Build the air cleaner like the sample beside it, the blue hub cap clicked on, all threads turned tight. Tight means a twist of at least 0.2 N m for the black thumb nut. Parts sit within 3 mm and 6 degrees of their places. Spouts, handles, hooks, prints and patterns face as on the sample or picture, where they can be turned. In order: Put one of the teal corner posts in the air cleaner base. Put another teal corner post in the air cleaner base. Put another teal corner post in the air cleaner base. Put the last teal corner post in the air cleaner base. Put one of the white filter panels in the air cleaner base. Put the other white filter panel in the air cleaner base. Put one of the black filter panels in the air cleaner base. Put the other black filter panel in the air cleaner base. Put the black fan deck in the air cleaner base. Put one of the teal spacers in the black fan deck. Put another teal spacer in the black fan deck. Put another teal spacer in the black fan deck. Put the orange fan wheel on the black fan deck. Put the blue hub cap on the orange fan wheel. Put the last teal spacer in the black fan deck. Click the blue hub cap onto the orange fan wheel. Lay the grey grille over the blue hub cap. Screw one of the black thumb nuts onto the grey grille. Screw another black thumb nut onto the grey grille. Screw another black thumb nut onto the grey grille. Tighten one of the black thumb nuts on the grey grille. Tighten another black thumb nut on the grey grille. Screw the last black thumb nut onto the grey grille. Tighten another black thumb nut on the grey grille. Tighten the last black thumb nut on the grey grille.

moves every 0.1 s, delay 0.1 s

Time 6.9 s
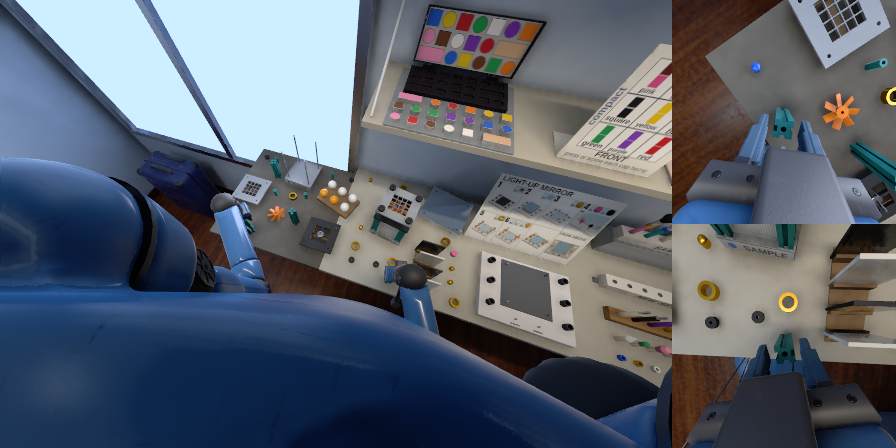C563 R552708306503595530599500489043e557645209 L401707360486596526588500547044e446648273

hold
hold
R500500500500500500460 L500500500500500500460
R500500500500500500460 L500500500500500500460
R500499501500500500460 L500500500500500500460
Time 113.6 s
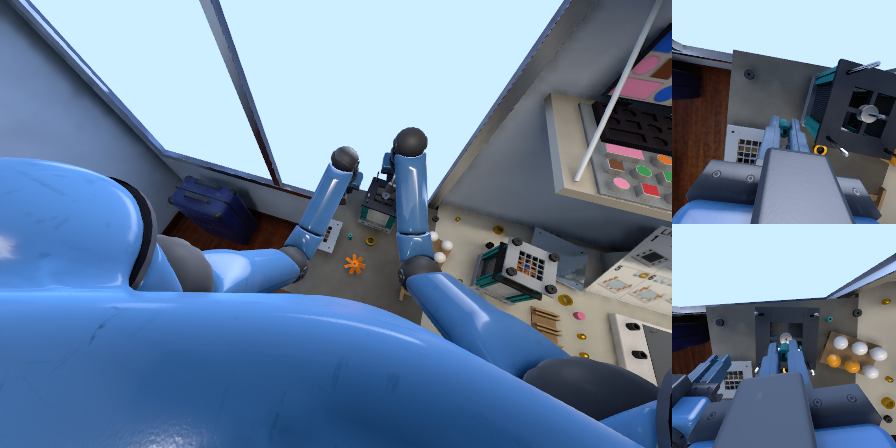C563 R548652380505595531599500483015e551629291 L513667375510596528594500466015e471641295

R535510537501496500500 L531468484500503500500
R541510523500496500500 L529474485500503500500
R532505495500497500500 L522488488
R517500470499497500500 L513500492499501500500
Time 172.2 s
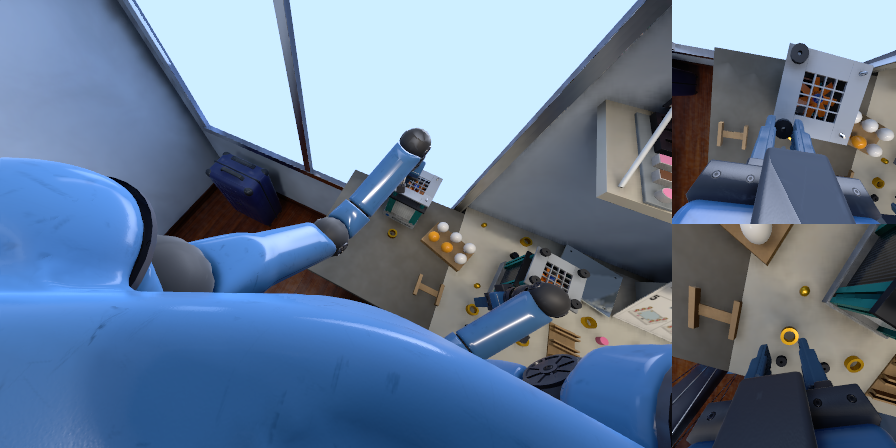C563 R624692274500600509600500502041e554649234 L556657377513596526588501452025e494625307

R532515458495503499500
R530517461495503500500
R526518466496503500500
R518517476497502499500
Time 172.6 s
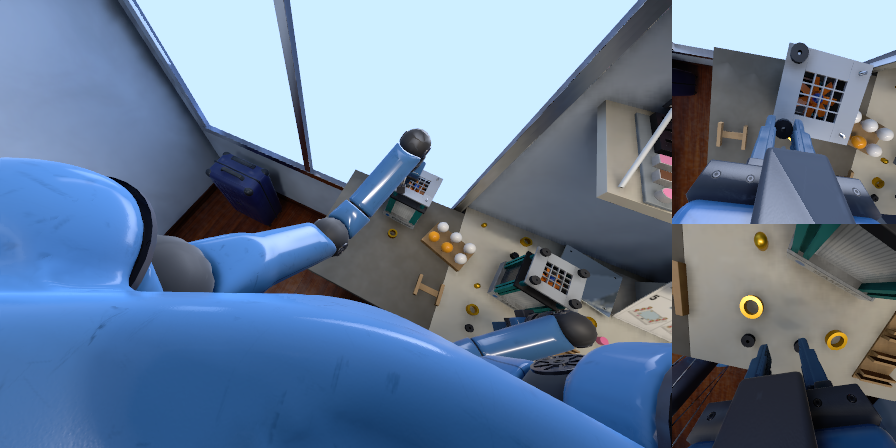C563 R637699257499600503600501497041e561649236 L556657377514596526588501452025e494625307

R510513487498501499500
R504508495 L499500500
R502503498
hold
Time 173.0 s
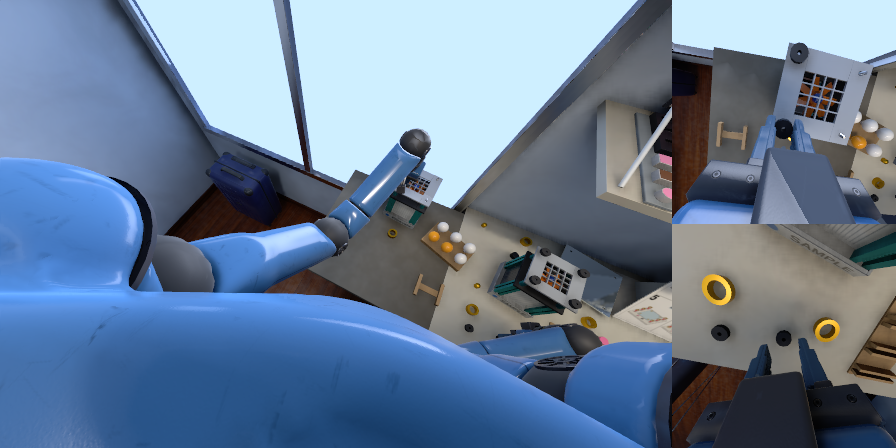C563 R641704252500600501600500496041e562648236 L556657377514596526588501452025e494625307

R500500500499500500500
hold
hold
hold
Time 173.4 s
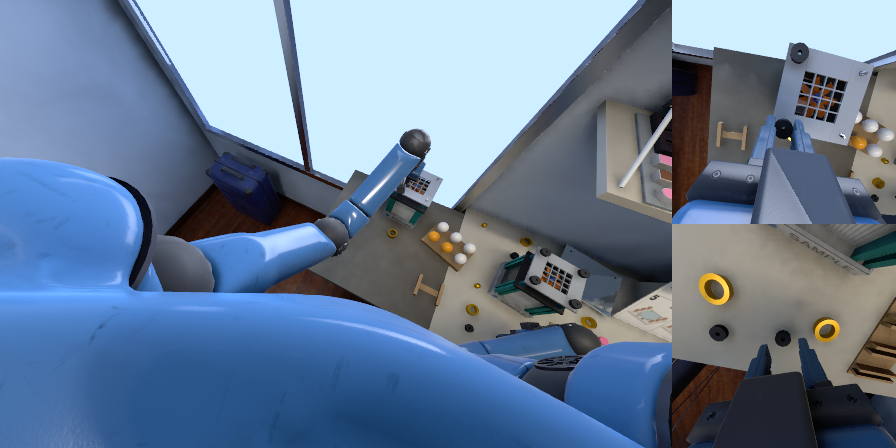C563 R641704252500600500600500496041e562648236 L556657377514596526588501452025e494625307

hold
L499500500
hold
hold
L499499500
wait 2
R499512500 L500508500
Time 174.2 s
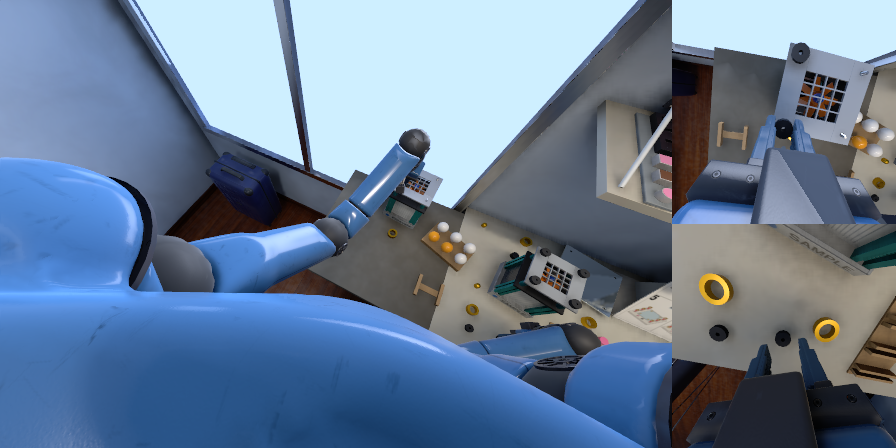C563 R641704252500600500600500496041e562648236 L555657377514596526588501452025e494625307

R498524500 L500515500
R499524500 L500514499
R500517500500500500460 L500509499
R500509500 L499507500
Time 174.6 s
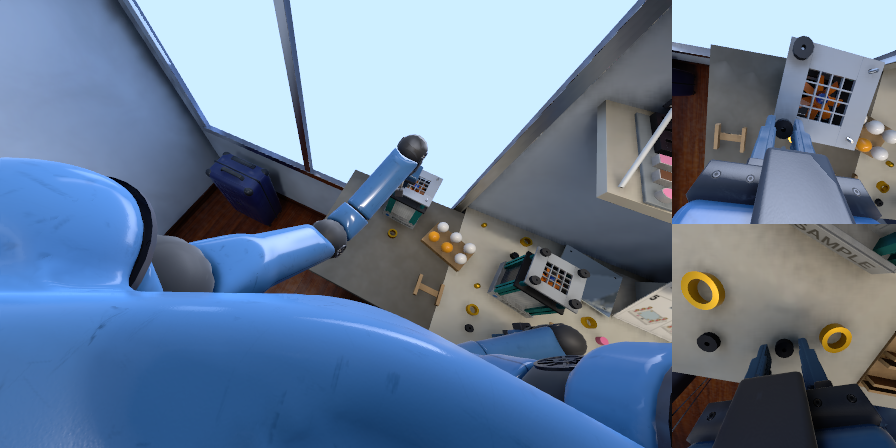C563 R640714252500600500600500496041e562648236 L555663377514596526588501452025e493626306

L499506500
L500504500
hold
hold
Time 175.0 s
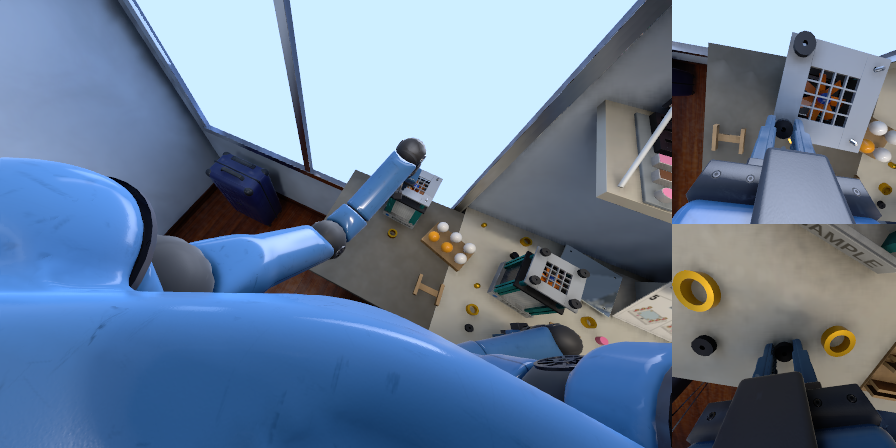C563 R640714252500600500600500496025e562648236 L556665377514596526588500452025e493626306

hold
hold
hold
L499501500500500500513
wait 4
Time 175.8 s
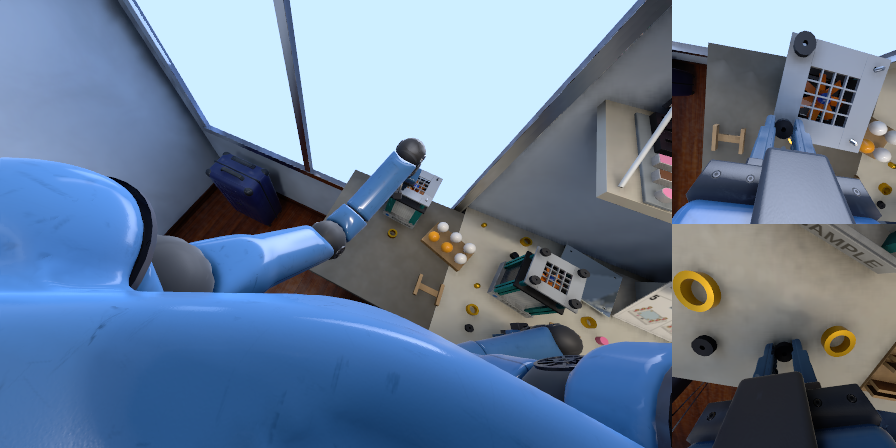C563 R640714252500600500600500496025e562648236 L555665377514596526588500452038e493626306

hold
hold
hold
L501491500
R499499500 L500485500500499500503
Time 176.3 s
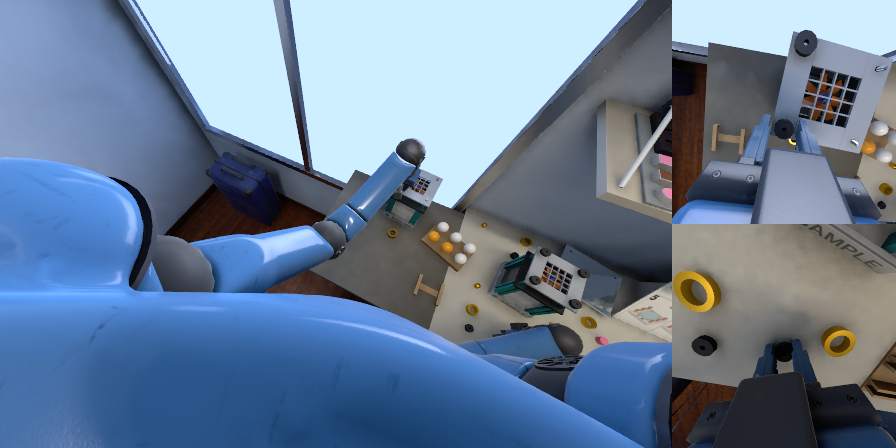C563 R640714252500600500600500496025e562648236 L555664377514596526588500452038e493626306

R499494500 L499488500499494500500
R500488500 L499496500498488501500
R500481500 L499499500498484501500
R498477502501499500500 L498499500498482501500
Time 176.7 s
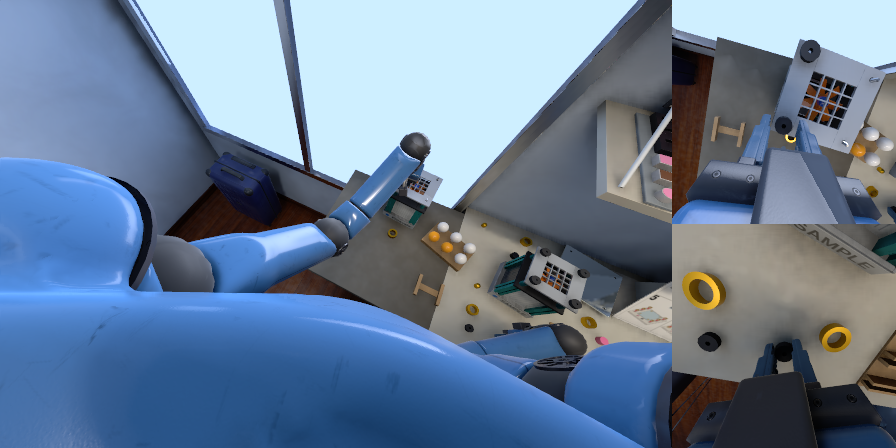C563 R640709252500600500600500496025e562648236 L555660377509596526594500467038e495624307

R490480514502494500500 L499498500498481500500
R482485528502489500500 L499498499498481500500
R477484538502486500500 L498498499497482500500
R477481543503484501500 L498499500497482500500
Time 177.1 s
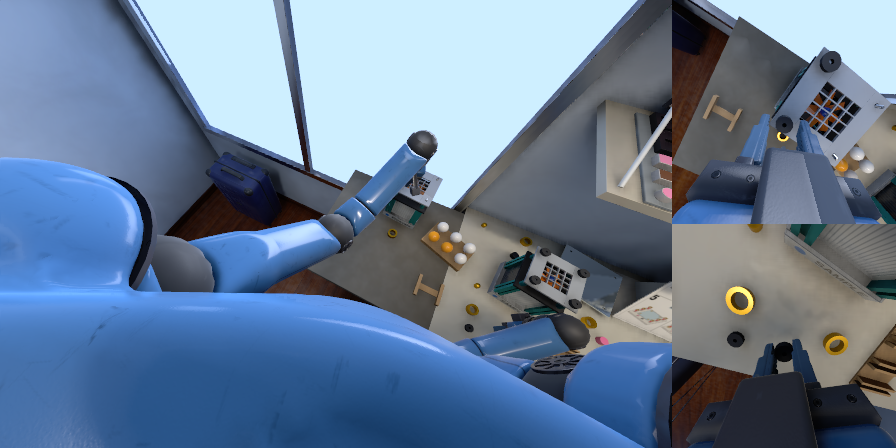C563 R634701263501600503599499510025e558649235 L555660377501597524600500495041e498621308

R477480546503483501500 L499499500498482500500
R479480546503483501500 L500498499498482500500
R480480547502483501500 L499498499497482500500
R481481548502482501500 L499499500497482499500
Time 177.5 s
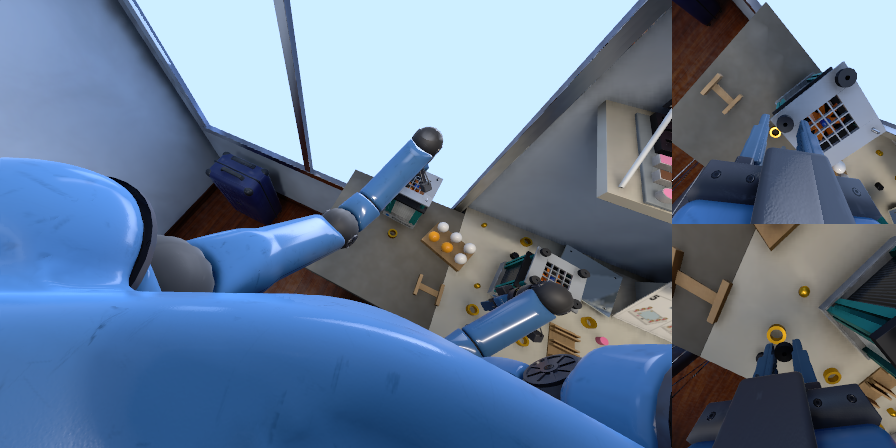C563 R624692283498600505594500535025e559649237 L554659376495598519597500523041e500617311

R483482548502482501500 L499499500498481499500
R484483549501482501500 L499499499498481499500
R485484549500482500500 L500498499498482499500
R487486549500482500500 L500498500498482499500
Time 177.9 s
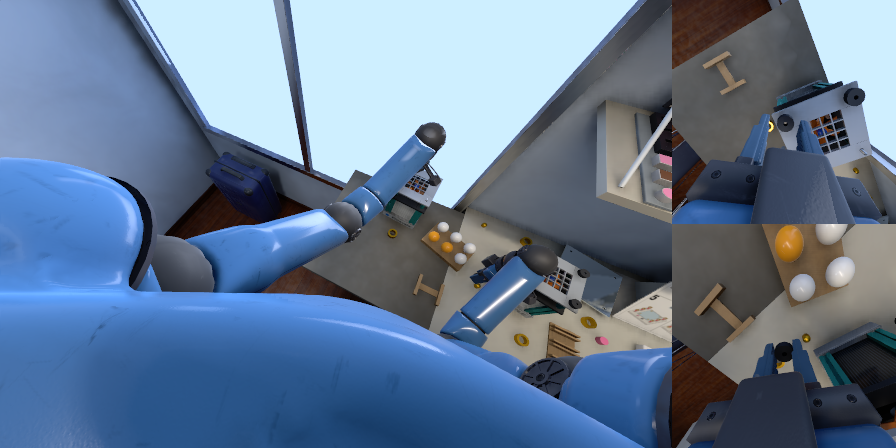C563 R616685304497600505580500560025e565648245 L554659376492599514587500550041e502614313

R488487548500481500500 L500498500498482499500
R490488548499481499500 L500498499498482498500
R491491547499482498500 L500499499498482498500
R492492546499482498500 L500499499498482498500
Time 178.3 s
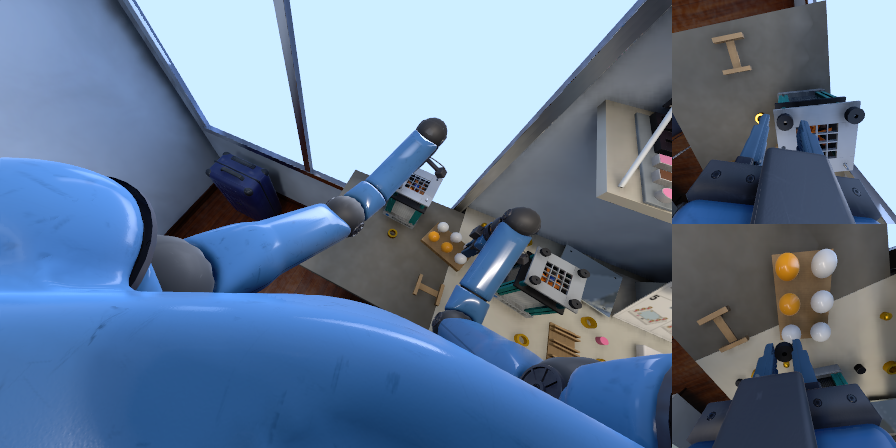C563 R611680325497600503560500580025e571644259 L554658376491599509570500572041e503611315

R493495546499482498500 L500498499498482498500
R494499544500483498500 L500498499499481498500
R494506532500485498500 L500498500499481498500
R494509520500488498500 L500498500499482498500
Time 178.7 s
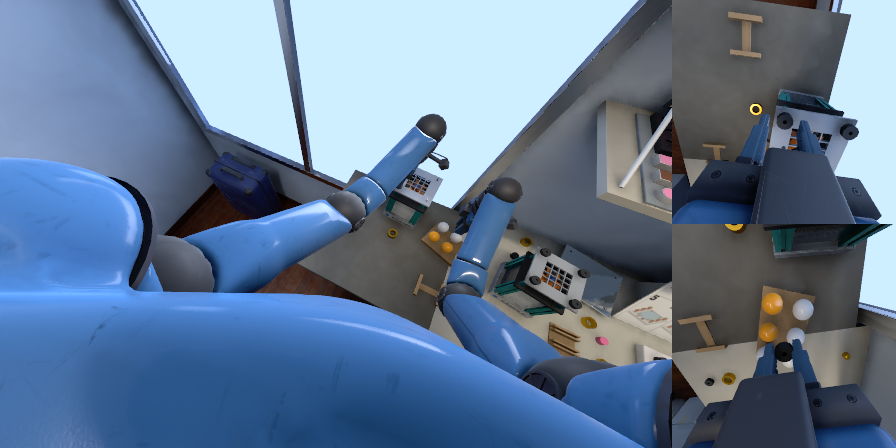C563 R608680343499600500538500593025e574638272 L554658376492600504546500589041e503609316

R494500516500491499500 L501498499499482498500
R494486519500492500500 L501498499499482498500
R491476526500489500500 L501499500499482497500
R488471533501487500500 L501499500499482497500
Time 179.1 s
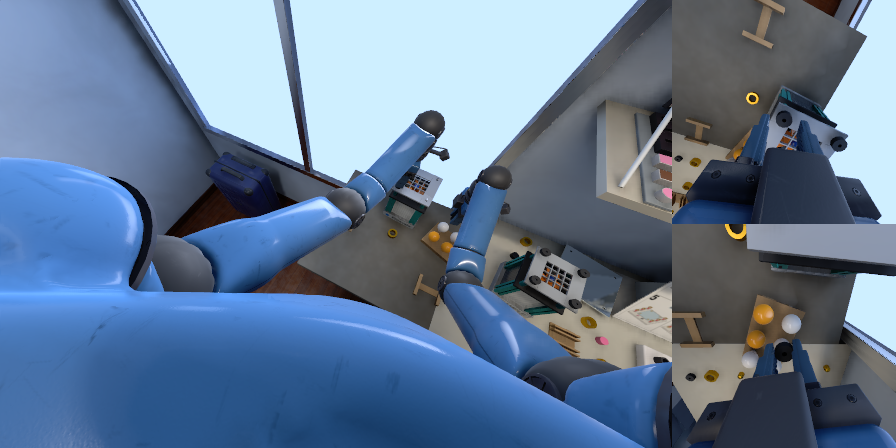C563 R605676352500600500523500597025e574634280 L555657376495600501520500598041e503608318

R487469537500486500500 L500500501500482498500
R487469538500485500500 L500500501500482498500
R487469538500485500500 L500501500500483498500
R487471537501486500500 L501500499500484498500
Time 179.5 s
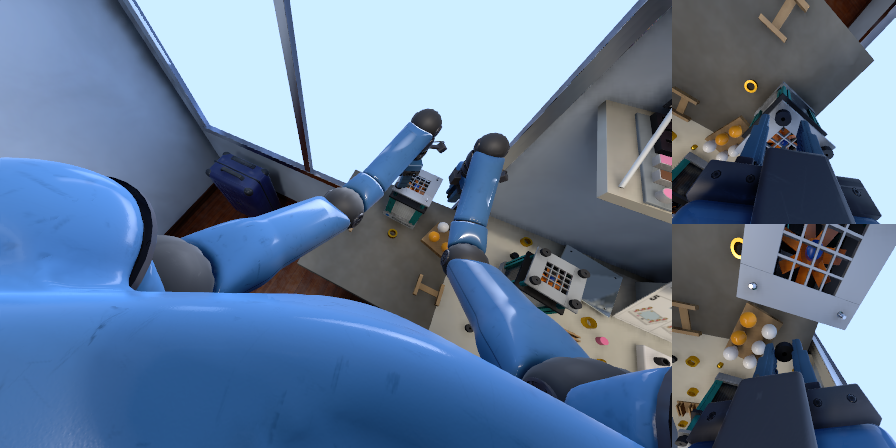C563 R599662369500600500501500600025e575623295 L555657376498600500492500600041e502609318

R487475537501486500500 L501500499500488498500
R488482535500487500500 L500500500501492499500
R491494525500491500500
R495504514501494500500 L500500500500499499500
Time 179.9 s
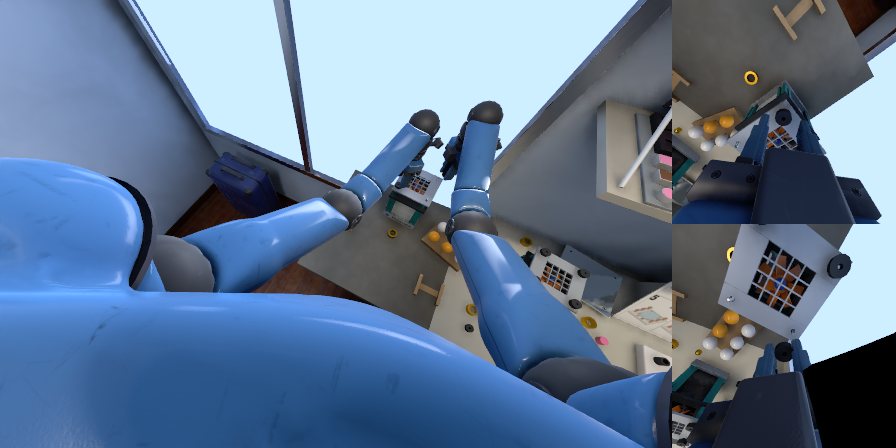C563 R594655383500600500482500598025e574609307 L555658376500600500479500598041e502610317

R499506506
R500503501 L500499499500500500500
R500501499500500500500
hold
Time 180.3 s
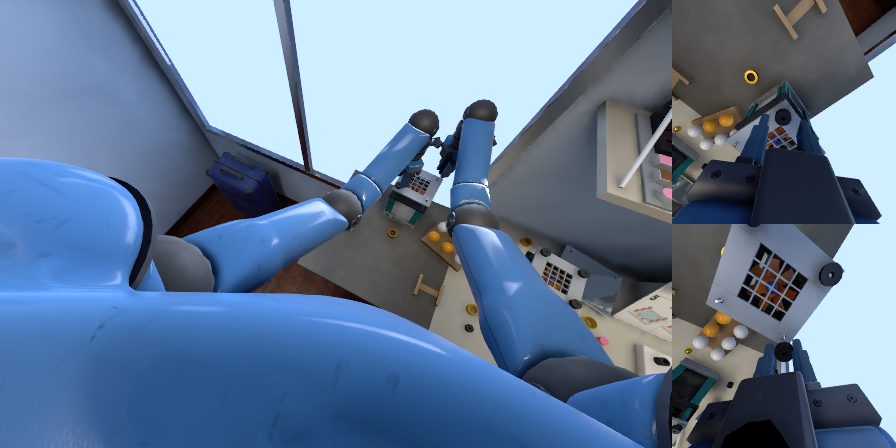C563 R593657385500600501480500598025e573608308 L555657376500600500479500598041e501610318

L500500500
hold
R500501500 L500501500
R499510499 L500509499
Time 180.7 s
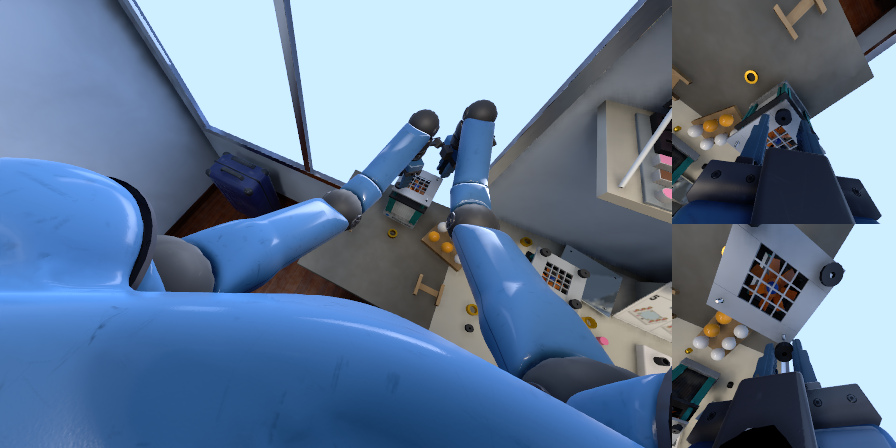C563 R593657385500600500480500598025e574608308 L555658376500600500479500598041e501610317

R499518499 L500517499
R499516499 L500518499500500501500
R499510500 L500513500500500501478
R500507500 L500507500
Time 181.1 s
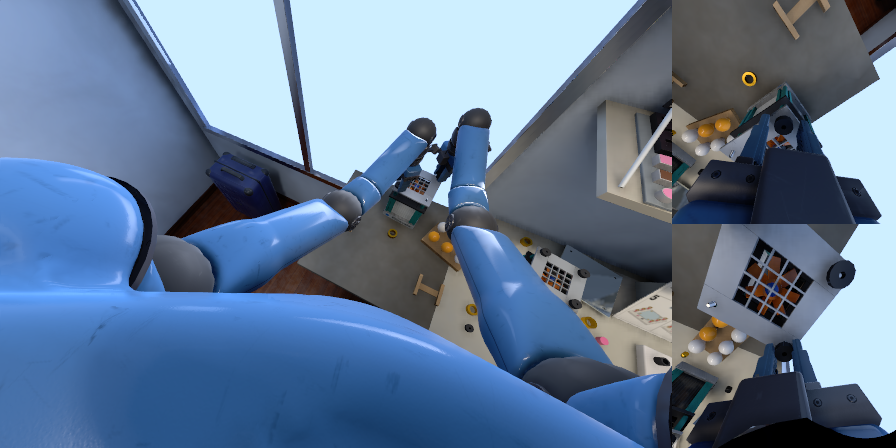C563 R593664385500600500480500598025e573610307 L555665376499600500479500598041e501610317

R500506500
hold
R500501500
hold
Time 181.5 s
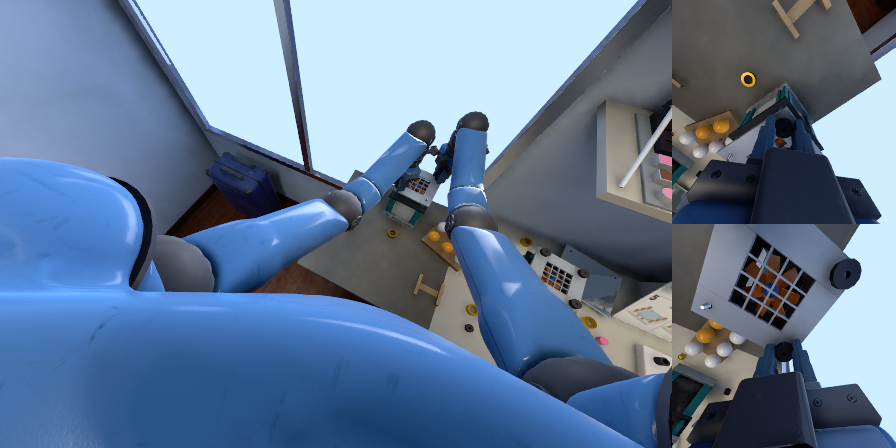C563 R593665385500600500480500598025e573609307 L555665376499600500479500598025e501610317

L499499500500500500493
L499499500500500500504
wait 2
R500501500500522500500 L499499500500523500500
R500501500500545500500 L499499500500546500500
R500501500500554500500 L499499500500554500500
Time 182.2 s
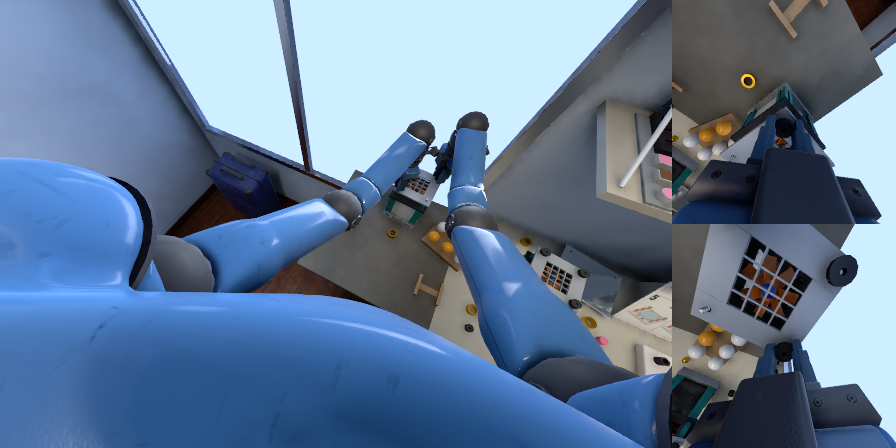C563 R593665385500600500502500600025e573609307 L555665376500600500502500600025e501611317

R500501500501555500500 L499500500500555500500
R500500500501555500500 L499500500500555500500
R500500500500555500500 L499500500500554500500
R500500500500555500500 L499500500500554500500
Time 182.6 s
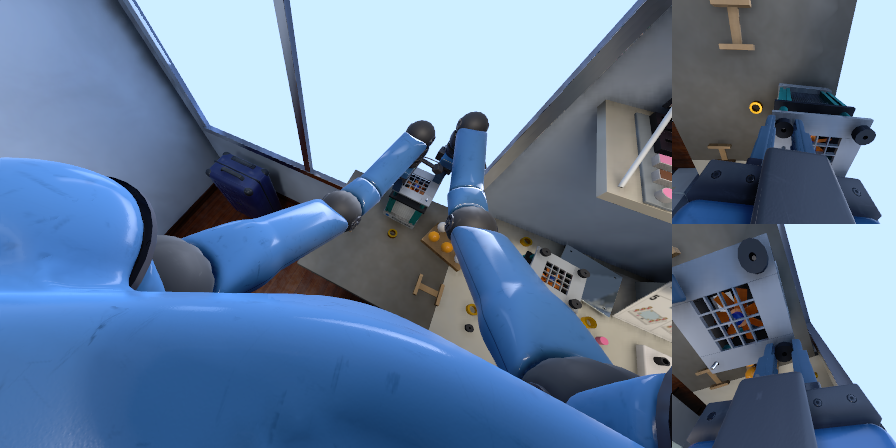C563 R593665385500600500575500566024e573609307 L555665376500600500575500566025e501611317

R500500500500554500500 L499500501500554500500
R500500500500554500500 L499500501499554500500
R500500500500554500500 L500500501499554500500
R500500500500554501500 L500500501500554500500
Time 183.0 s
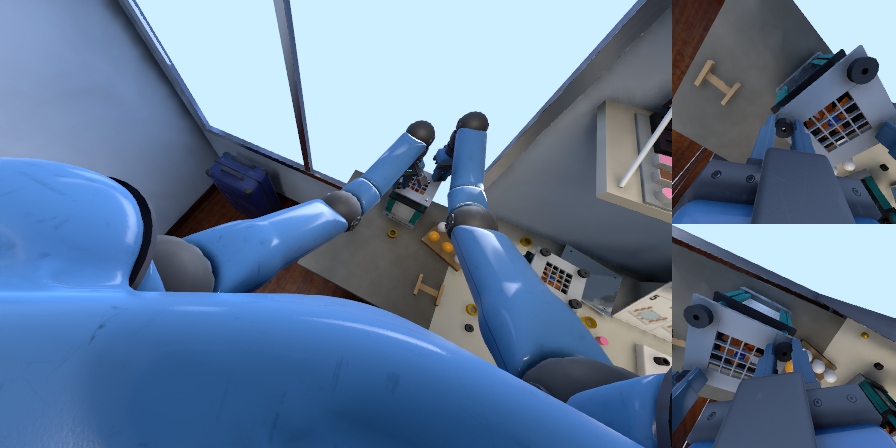C563 R593665385500600500599500490024e573609307 L555665376500600500599500490025e501610318

R499500500501554500500 L500500501500554500500
R499500500501554500500 L500500501500554500500
R499500500500554501500 L500500501500554500500
R499500500500554501500 L500500501500554499500
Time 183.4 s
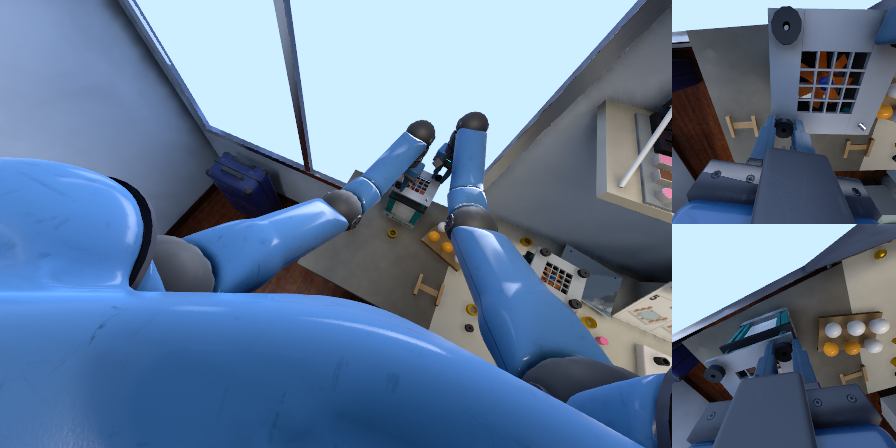C563 R593665385501600500560500420024e573609307 L555666376499600500560500420025e501610317

R499500500500554501500 L500500501500554499500
R499500500501554501500 L500500500500554500500
R499500500501554500500 L500500500500554500500
R499500500501554501500 L500500500500554500500
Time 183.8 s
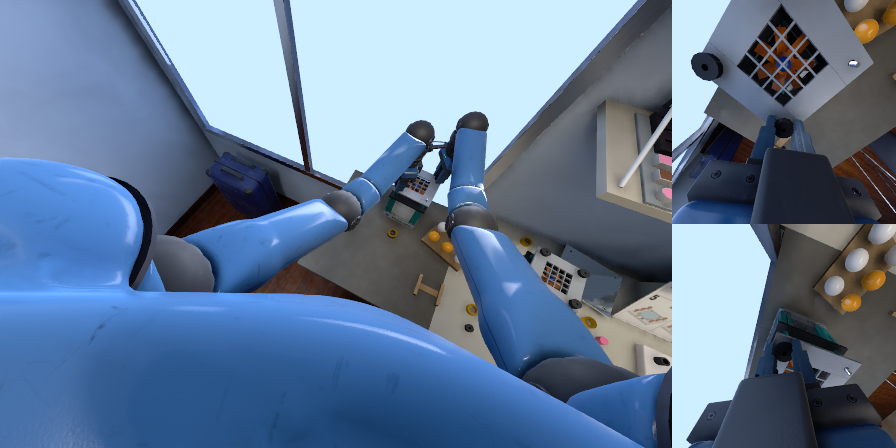C563 R593665385501600500482500402024e573609307 L555666376500600500482500402025e501611317

R499500500501550501511 L500500500500550500510
R500500500500531500500 L500500500500531500500
R499500500500511500500 L500500500500511500500
hold
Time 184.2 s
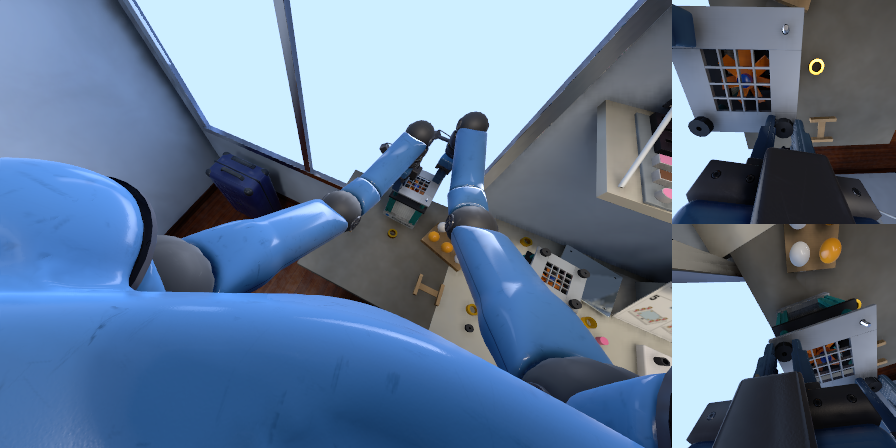C563 R593665385500600500431500428025e573609307 L555666376500600500431500428032e501611317

hold
hold
hold
hold
R500499500500477500500 L500499500500477500500
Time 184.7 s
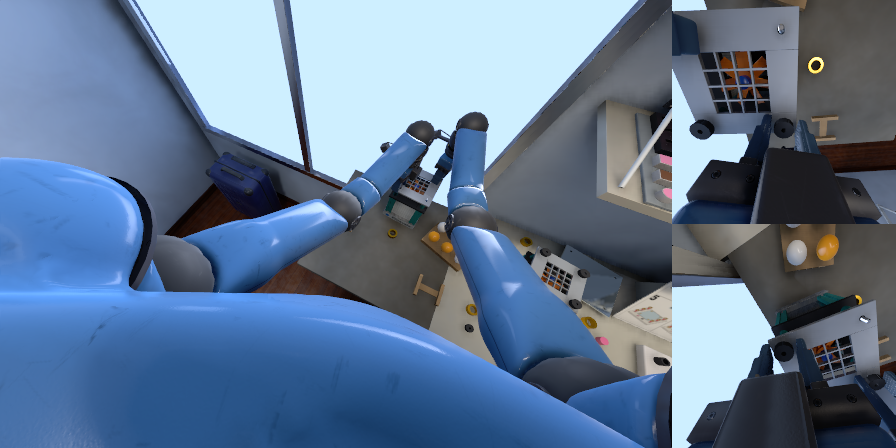C563 R593666385500600500430500428035e573610307 L555666376500600500431500428035e501611317

R500499500500454500500 L500499500500455500500
R500500500500447500500 L500500500500447500500
R500500500500447500500 L499500499500446500500
R500500499500446500500 L499500499500446500500
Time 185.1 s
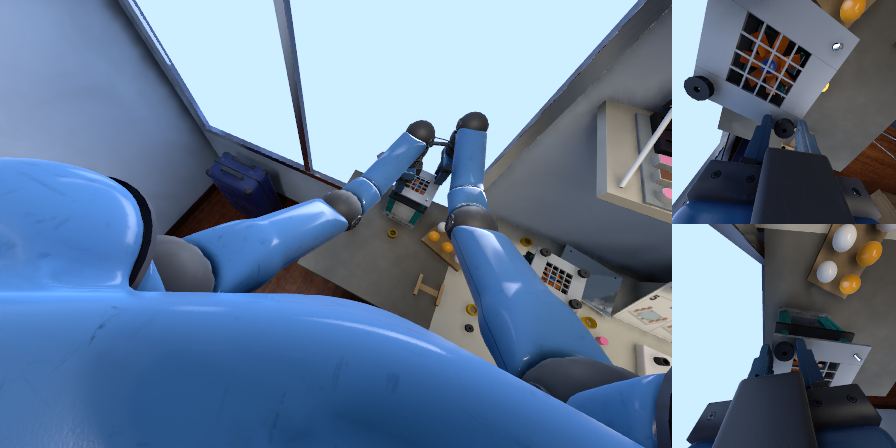C563 R593666385500600500498500400035e573609307 L555666376500600500498500400035e501611317

R500499499500446500500 L500500500500446500500
R500499500500446500500 L500499500500446500500
R500499500500446500500 L500499500500446500500
R500500500500446500500 L500500499500446500500
